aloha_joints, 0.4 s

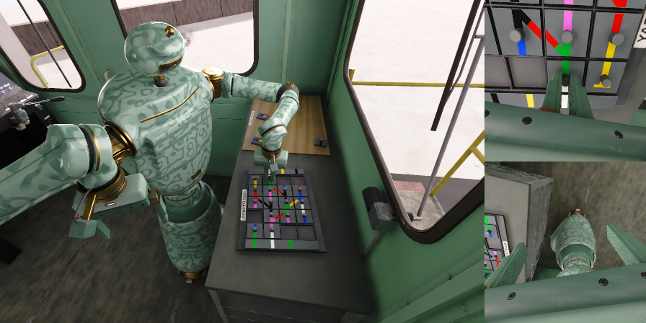R joints 152 74 -106 122 -115 141 -143, 363 -341 251, 0 1 -100, -64 -77 -1, 110. L joints 92 31 -82 112 122 -117 49, 452 100 35, 0 -1 -100, -94 -34 0, 11. Torso joints 240. Base. Camera 707 -410 662, -43 58 -69, 83 56 -5
[1.600, 0.544, -1.434, 1.955, 2.128, -2.043, 0.857, 0.10, 2.651, 1.289, -1.850, 2.124, -2.006, 2.455, -2.504, 1.00, 0.240, 0.000, 0.000, 0.000]

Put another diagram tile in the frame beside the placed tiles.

[1.602, 0.544, -1.434, 1.956, 2.127, -2.044, 0.858, 0.27, 2.652, 1.289, -1.850, 2.124, -2.007, 2.455, -2.505, 1.00, 0.240, 0.000, 0.000, 0.000]
